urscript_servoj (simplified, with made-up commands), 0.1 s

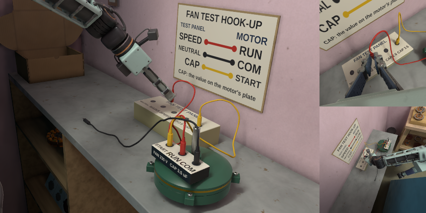R joints -29 30 -39 93 -27 41 76, 639 -160 125, 36 -59 -73, -87 -49 -3, 11. Torso joints 255. Base. Camera -208 -305 429, 91 18 -38, 21 -98 5
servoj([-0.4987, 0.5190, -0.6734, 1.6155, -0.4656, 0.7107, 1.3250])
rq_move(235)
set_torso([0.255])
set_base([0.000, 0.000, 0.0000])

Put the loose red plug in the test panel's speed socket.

servoj([-0.5124, 0.5390, -0.6942, 1.6355, -0.5069, 0.6727, 1.3346])
rq_move(255)
